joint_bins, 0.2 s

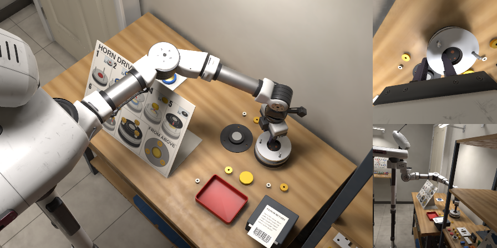R joints -3 96 109 69 79 75 -35, 793 -307 868, 1 1 -100, -47 -88 -2, 35. Torso joints 675. Base. Camera 62 -655 2195, 36 37 -85, 70 -72 -1

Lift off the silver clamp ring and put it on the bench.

127 132 125 129 126 132 128 60 128 128 128 128
